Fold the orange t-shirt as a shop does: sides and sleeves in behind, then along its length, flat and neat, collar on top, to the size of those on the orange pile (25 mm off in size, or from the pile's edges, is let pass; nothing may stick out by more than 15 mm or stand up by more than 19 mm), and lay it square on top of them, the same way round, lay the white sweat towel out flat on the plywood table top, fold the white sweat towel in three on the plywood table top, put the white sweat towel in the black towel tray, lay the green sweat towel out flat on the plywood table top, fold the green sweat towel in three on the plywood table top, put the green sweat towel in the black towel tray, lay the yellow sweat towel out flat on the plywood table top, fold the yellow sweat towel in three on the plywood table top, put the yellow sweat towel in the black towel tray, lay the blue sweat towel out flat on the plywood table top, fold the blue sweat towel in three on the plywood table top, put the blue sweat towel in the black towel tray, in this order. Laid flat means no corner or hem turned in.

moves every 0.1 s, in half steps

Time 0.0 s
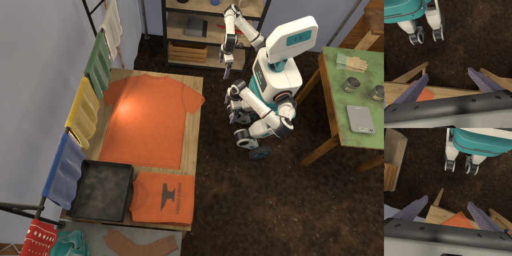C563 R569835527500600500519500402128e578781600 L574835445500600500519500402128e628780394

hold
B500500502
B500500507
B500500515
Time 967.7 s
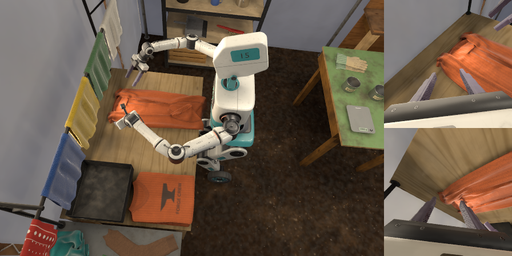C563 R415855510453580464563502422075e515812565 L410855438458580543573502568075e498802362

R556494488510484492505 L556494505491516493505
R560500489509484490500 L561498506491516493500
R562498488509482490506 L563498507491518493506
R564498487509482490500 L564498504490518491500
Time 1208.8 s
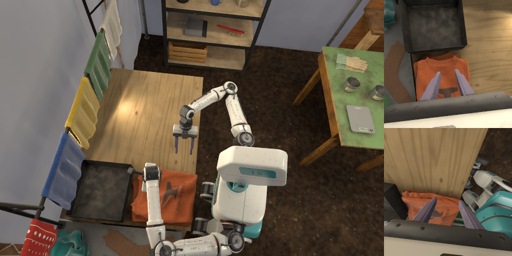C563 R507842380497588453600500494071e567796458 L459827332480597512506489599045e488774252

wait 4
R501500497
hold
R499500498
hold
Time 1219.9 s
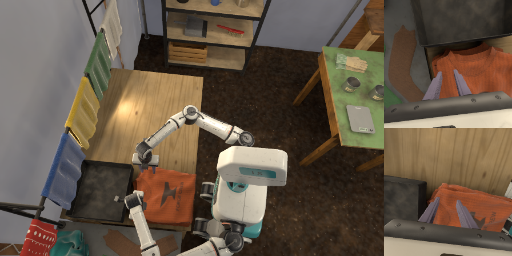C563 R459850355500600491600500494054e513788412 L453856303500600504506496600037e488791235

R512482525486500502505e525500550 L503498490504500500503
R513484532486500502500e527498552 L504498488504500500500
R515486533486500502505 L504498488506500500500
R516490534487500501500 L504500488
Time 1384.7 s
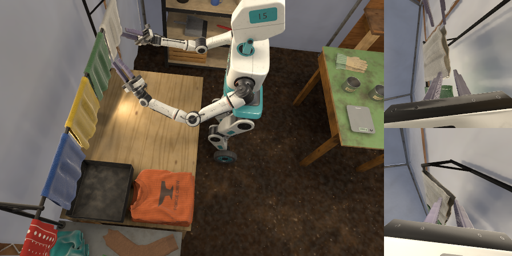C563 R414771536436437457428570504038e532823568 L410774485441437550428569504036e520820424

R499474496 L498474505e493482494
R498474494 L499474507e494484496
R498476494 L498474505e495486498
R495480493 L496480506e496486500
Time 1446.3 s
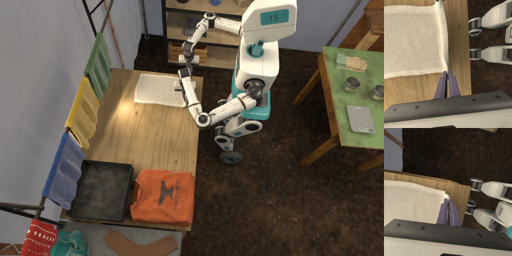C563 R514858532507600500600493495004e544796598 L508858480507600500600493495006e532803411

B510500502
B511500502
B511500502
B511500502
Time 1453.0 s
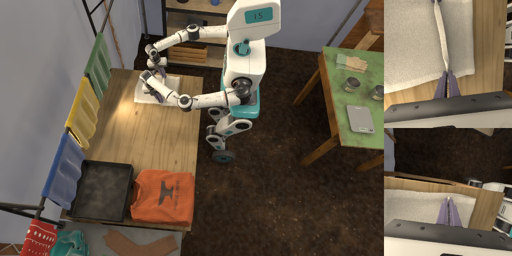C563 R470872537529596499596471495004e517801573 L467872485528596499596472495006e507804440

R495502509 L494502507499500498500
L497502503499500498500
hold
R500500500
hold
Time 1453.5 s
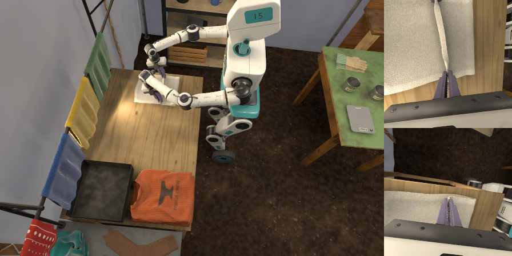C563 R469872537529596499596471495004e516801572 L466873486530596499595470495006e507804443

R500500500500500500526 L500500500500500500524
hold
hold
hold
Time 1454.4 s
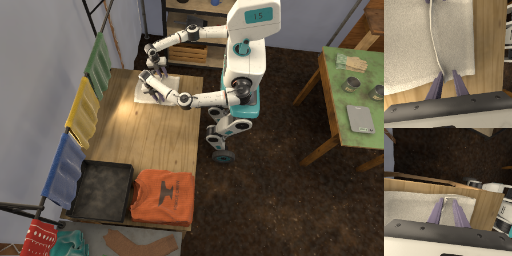C563 R469872537529596499596471495030e516801572 L466873486529596499596471495030e507804443

R477498501501500513500 L475496503501500513500
R470494501500502517500 L471494503501500519500
R469492504499502520500 L468492502500500522500
R469488504501500519500 L468488500499500520500
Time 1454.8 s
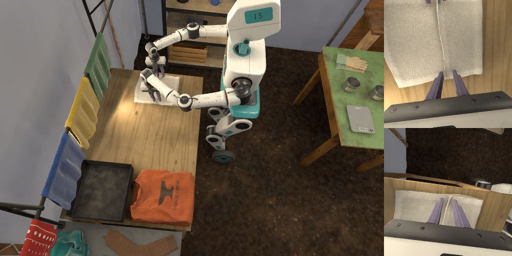C563 R463871538516599499599484494030e517800576 L459871486516599499599484495030e507803439

R468486502500500517503e500484517 L468484502500500517503
R470480501500500517500 L472480500502500516500
R475476502502500514505 L476476499502500514505
R479474502501500513500 L478474500501500513500
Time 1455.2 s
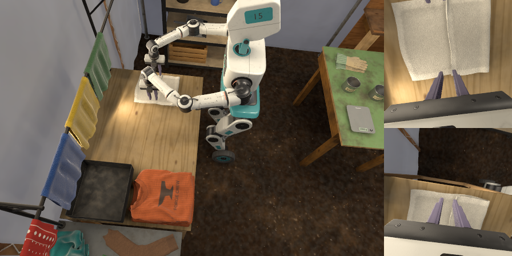C563 R457867538505600500600495494034e517796579 L454866486504600500600496494034e507801437

R481472501501500513506 L480472499501500513506
R486474502500500511500 L486474497500500511500
R492476501501500508500 L490478497501500508500
R496486500500500504500 L496488500
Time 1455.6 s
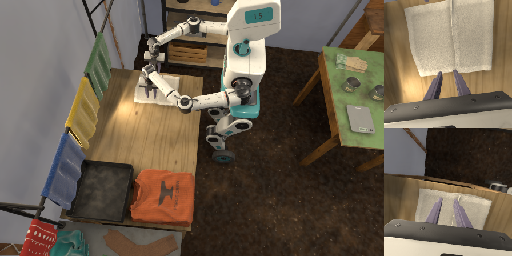C563 R454862538498600500600502494036e517794582 L451862486497600500600503494036e507798434

hold
L500500500
hold
hold
R507502501
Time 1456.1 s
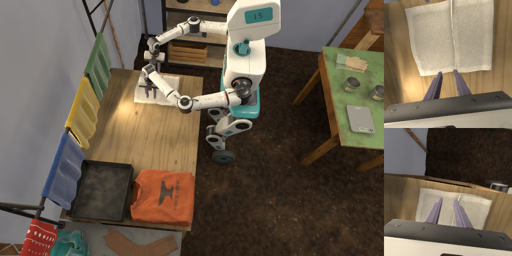C563 R454861538497600500600503494036e517794582 L451861486497600500600503494036e507798433

R513506501
R518508501
R518510501501500497500
R518512501
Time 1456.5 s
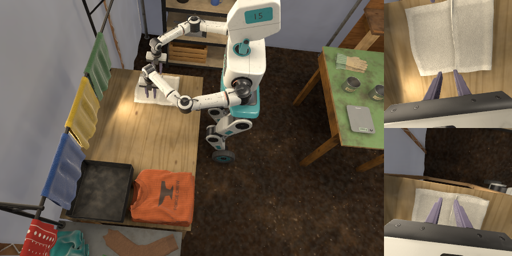C563 R458863538498600500600502494036e518795585 L451861486497600500600503494036e507798434

R519514499
R517516500499500498500
R515518500
R511518500501500497500
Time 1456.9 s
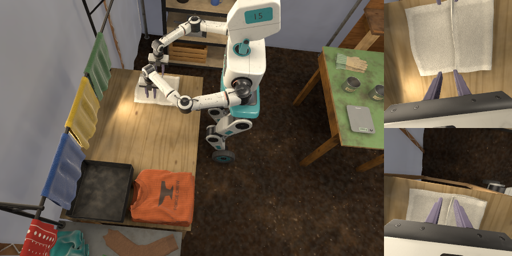C563 R461867539499600500600501494036e519797588 L451861486497600500600503494036e507798434

R509520501501500497500
R506524500
R502526499
R498522501
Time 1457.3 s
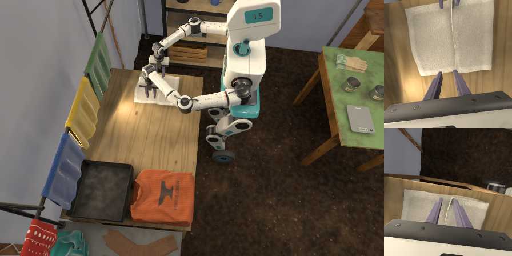C563 R462872538500600500600500494036e519800587 L451861486497600500600503494036e507798434

R496518500
R489512500
R483506500
R481502501
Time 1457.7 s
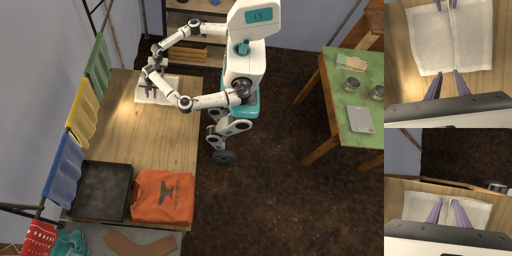C563 R459874539500600500600500494036e519801585 L451861486497600500600503494036e507798434

R481502501
R487506501
R494510500
R498508501
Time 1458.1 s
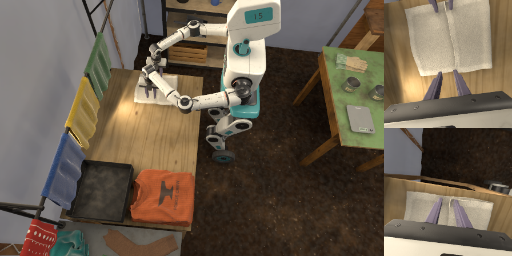C563 R457875539500600500600500494036e518801582 L451861486497600500600503494036e507798434

hold
hold
R498494501499500503500 L486502503500500504500
R497482499500500506500e502486516 L474504504499500509503
R494474500501500508500e500478515 L467506505499500509500
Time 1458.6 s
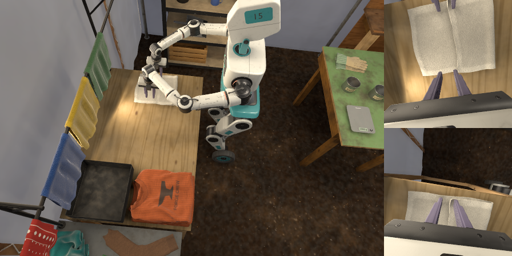C563 R457873539498600500600502494036e518800584 L448862486494600500600506494036e507798435

R491472499501500508500e500484511 L465508503500500511500
R487480499499498509500e502494510 L464508506502500510500
R480490499499498509500e502496506 L463508504502500510503
R470496499500500511500 L463508504499500509500
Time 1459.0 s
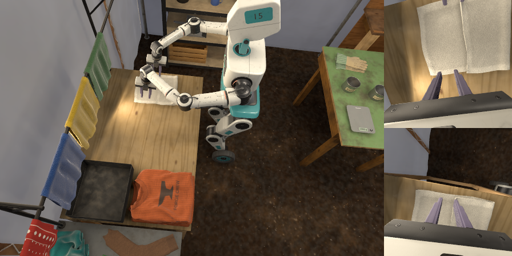C563 R454869539491600500600509495036e518798586 L440863487487599501599513495039e506798438

R459498499502500510500 L464508506499500509500
R446498500502500510500 L464508506501500508500
R439498499500500511500 L467508503501500508500
R437498499500500511500 L468510502501502508500
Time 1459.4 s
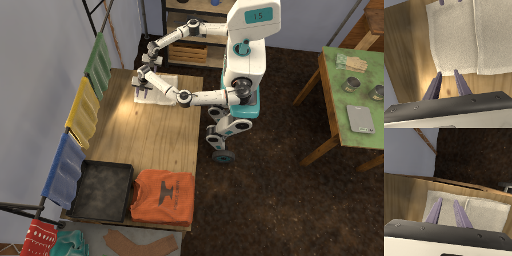C563 R443868538484599501599516495036e517797579 L433865488481598501598519495039e506798443

R438500501501500513500 L469510504501500508500
R444498501501500513500 L471512503499500509500
R453500502500500511500 L475512502499500509500
R463504500501500508500 L477514501500500506500
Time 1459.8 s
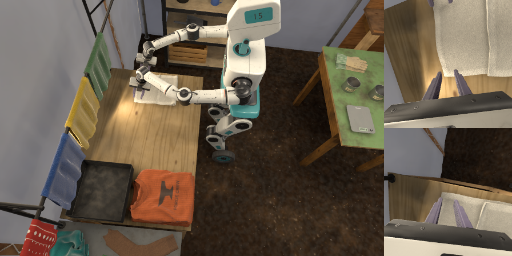C563 R431868539477597501597523495036e516797569 L426867489475597501597525494039e506799447

R472512500500500506500 L479518502501500504500
R481520501500500506500 L484520502501500504500
R486524502 L487520501500500504500
R492516501 L493514499
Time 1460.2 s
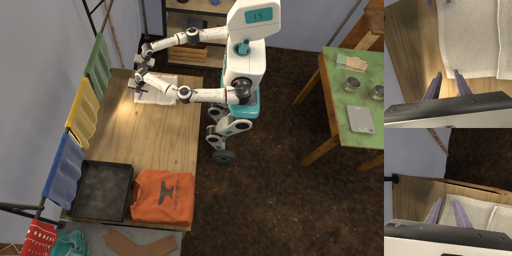C563 R427872539473596501596527495036e516798562 L423872489473596501596527494039e506800451

hold
R500500500
hold
hold
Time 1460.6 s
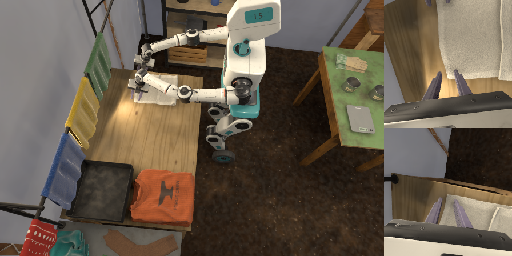C563 R426873539473596501596527495036e516799560 L422872489472596501596528494039e507801452

R500502500 L498502501
R500506500501502502500 L499506503
R499508498 L501508502
R500506500 L500508500
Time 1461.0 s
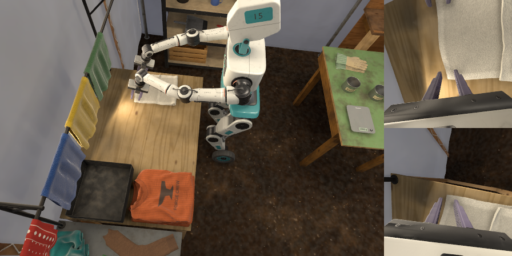C563 R426874539472596502596528494036e516799561 L422873489472596501596528494039e507801452

L500506500502500499500
hold
R500504500500500500503
R500504500500500500503
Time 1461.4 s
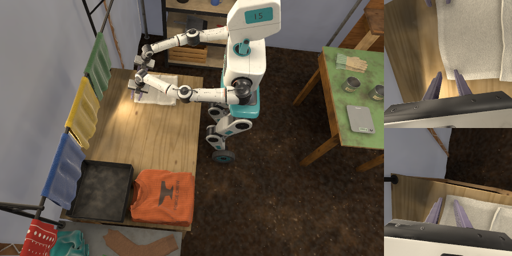C563 R427874539472596502596528494036e516799561 L422874489473596502596528494039e507801453

R500504500500500500503
R500504500500500500503
hold
hold
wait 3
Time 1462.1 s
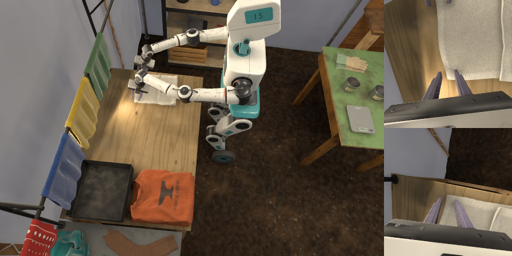C563 R426874539472596502596528495039e516799561 L422873489473596502596528494039e507801453

R504508500499500496500 L504506500499500498500
R511510500497500493500 L510510498499500496500
R517510500499500492500 L516510498500498494500
R519510499501500491500 L519510499499498492500
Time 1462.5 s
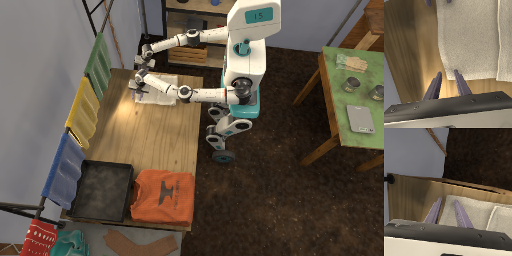C563 R429874539476597501597524494038e516799560 L424874489475597501597525495038e507801452

R520510501500500489500 L521510498500500489500
R523510497498500490500 L523510499500500489500
R525510498500500489500 L525510498500500489500
R526510500500500489500 L527510498497500488500
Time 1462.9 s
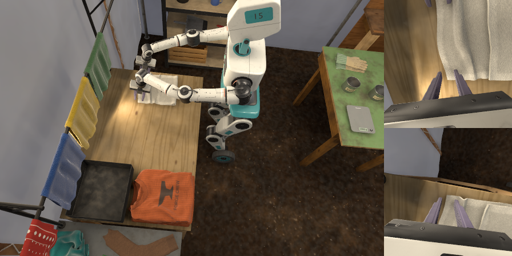C563 R433874539482598501598518494038e516799560 L428874489481598501598519495038e507801452

R527510498499500487500 L529510497499500487500
R528510500499500487500 L527510498499500487500
R529510497499500487500 L527510498499500487500
R528510500499500487500 L530510499499500487500
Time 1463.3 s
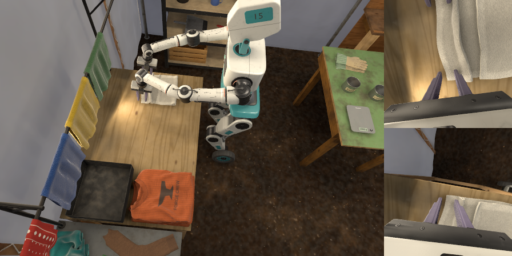C563 R439875538491600500599509494039e516799560 L435875489491600501599509495039e507801453

R527510498499500487500 L530510499500500489500
R527510498500500489500 L527510498500500489500
R527510498500500489500 L525510497497500488500
R524510501498500490500 L525510498497500488500
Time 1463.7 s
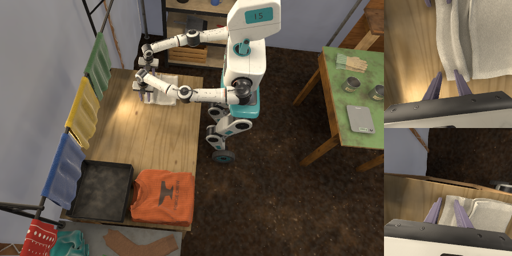C563 R444876538498600500600502494039e516799559 L440875488498600500600502495039e507801452

R523510499498500490500 L523510499500500489500
R522508500501500491500 L521510498501500491500
R518508497501500491500 L518508497500500494500
R514508498500500494500 L516508498500500494500
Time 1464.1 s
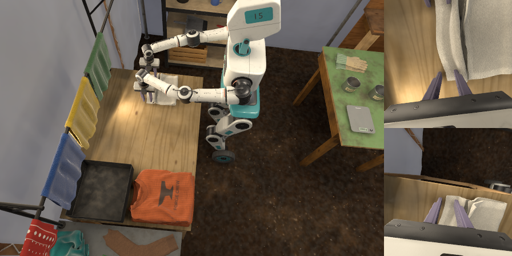C563 R448876538504600500600496494039e516799559 L444876488503600500600497495039e507802452

R510508498
R504508500499500498500 L504508500
hold
hold
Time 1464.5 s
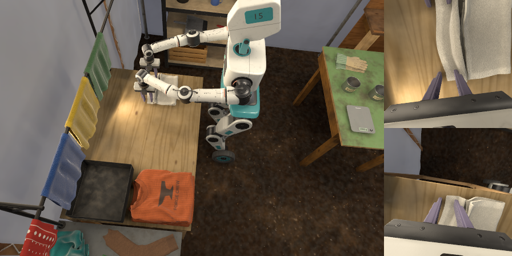C563 R448876537505600499600495494039e516800559 L444876488505600500600495494039e507802452

hold
R501508502500500500497 L502508499499500498497
hold
hold
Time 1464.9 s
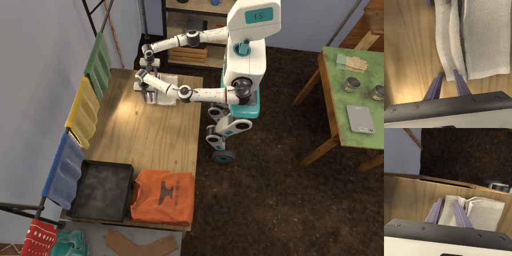C563 R448876538505600499600495494036e516800560 L445876488505600500600495494036e507801453

R500508500500500500497 L500508500500500500497
hold
R500508500500500500497 L500508500500500500497
hold
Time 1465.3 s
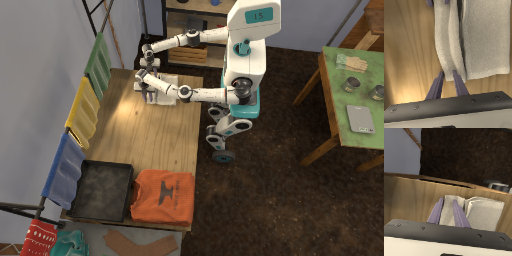C563 R449876538505600499600495494030e516800560 L445876488505600500600495494030e507801453

R500508500500500500497 L500508500501500502497
hold
hold
R498508501500500500497 L500508500500500500497
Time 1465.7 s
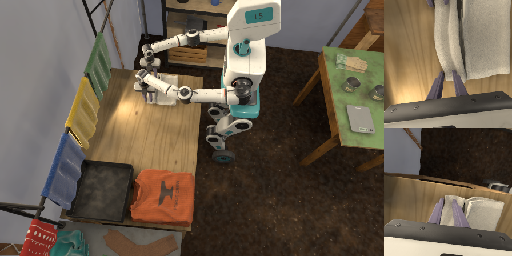C563 R449876538505600499600495494024e516800561 L445876488505600500600495494024e507802451

hold
R500508500500500500497 L500510500500500500497
hold
R498510501
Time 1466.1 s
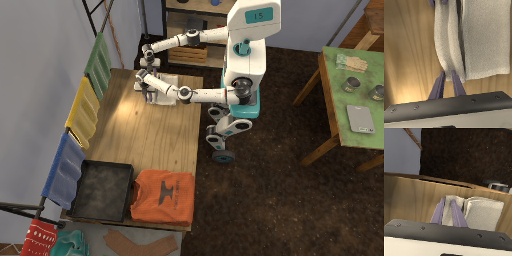C563 R449876538505600499600495494021e516800561 L445876488505600500600495494022e507802451

R498510501500500500497 L500510500500498500497
hold
R500510500500500500497 L500510500500500500497
hold
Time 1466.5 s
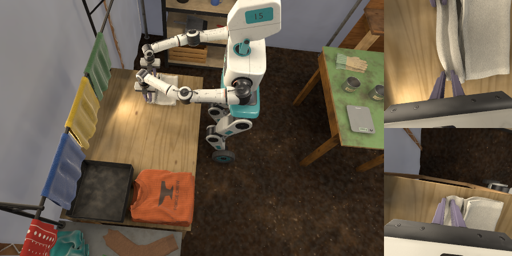C563 R449876537505600500600495495016e516800561 L445876488504600500600496494018e507802451

L501510497499500498497
R498510501500502500497
L499510498500500500497
R500510500500500500497 L502510499
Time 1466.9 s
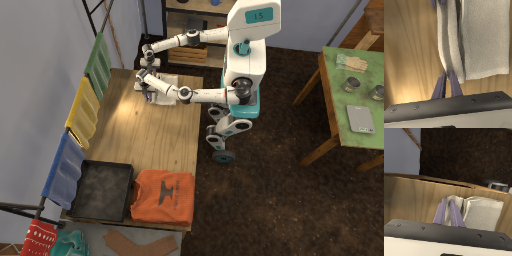C563 R449876537505600499600495494011e516800561 L445876488505600500600495494013e507802451

L499512498500500500497
hold
R499512503 L499510498
R499512503500500500497
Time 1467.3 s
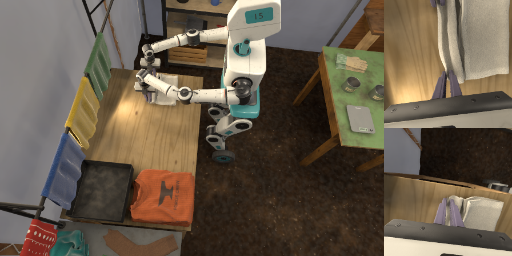C563 R449876537505600499600495494007e516800562 L445876488505600500600495494011e507802451

R501512502500500500508 L499512498
R501512502500500500497
L501512497
hold
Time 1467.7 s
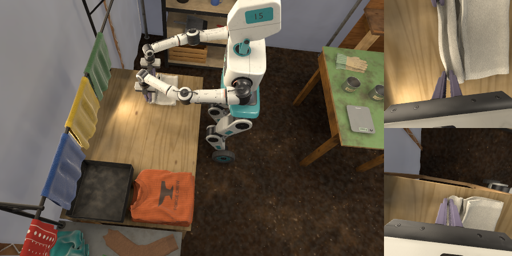C563 R449876537505600499600495494009e516800563 L445876488504600500600496494011e507802450

R501512502
R503512501500500500497
hold
hold
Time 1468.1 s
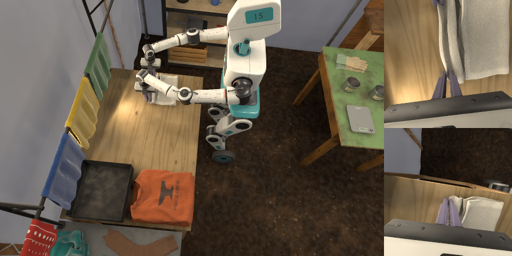C563 R450876537504600499600496494005e516801564 L445876488504600500600496494011e507802450

L502512499
R501512502501500497496
R501512502501500497497
L504512499
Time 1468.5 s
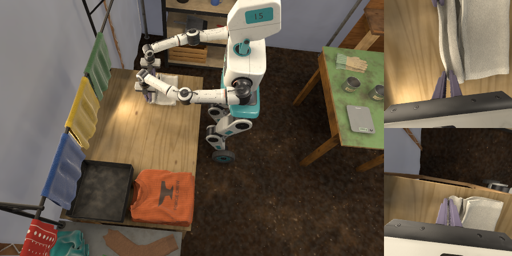C563 R450876537505600500600495494005e516800563 L445876488504600500600496494011e507802450

R501512502500500500508
L502512499499500498497
L502512499499500498508
hold
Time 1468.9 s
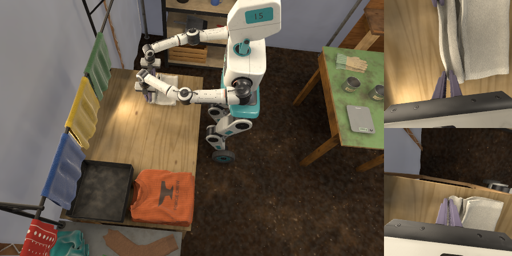C563 R450876537505600499600495495005e516801564 L446876488504600500600496494010e507802450

hold
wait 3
R501512502499500498507 L502512499499500498507
hold
hold
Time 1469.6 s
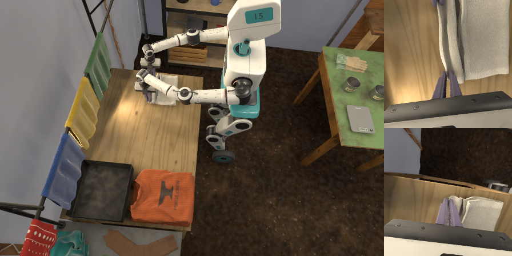C563 R450876537505600499600495495005e516800563 L446876488505600500600495494009e507802450

R501510502 L501510497500500500507
hold
hold
hold
hold
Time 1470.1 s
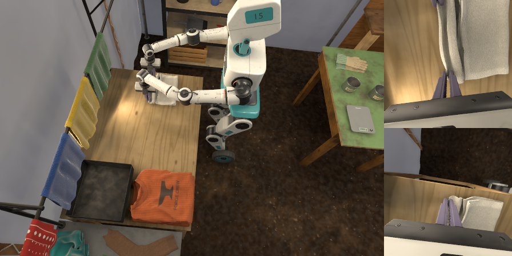C563 R450876537505600499600495495005e516800563 L446876488504600500600496494009e507802449

R499502503501502502500e496496512 L497502499
R496492501e499490518 L496492500499498503500
R494480502501500504500e499490520 L496480500500498504507
R494470500502500506500e500486522 L495472498500500504507
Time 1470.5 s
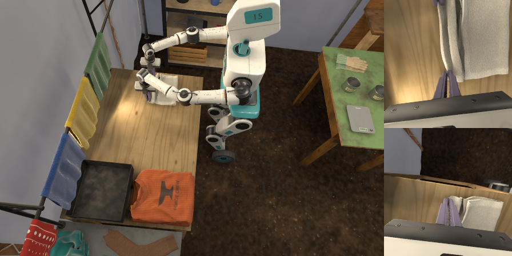C563 R449874537503600500600497494005e516799566 L445874488503600500600497495007e506802448

R494464500500500506500 L493466499500500504507
R496466501500500506500 L494464502500500506507
R496462501500500506500 L496462500500500506500
R496460501500500506500 L497462499500500506507
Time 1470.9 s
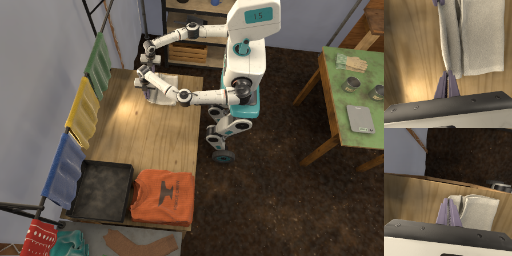C563 R448866538498600500600502494005e516796572 L444866488498600500600502495004e506798444

R496462501500500506500 L497462499500500506500
R496464501501500508500 L497462499499500507500
R496466501500500506500 L497466499500500506500
R498468501500500506500 L497468499500500506500
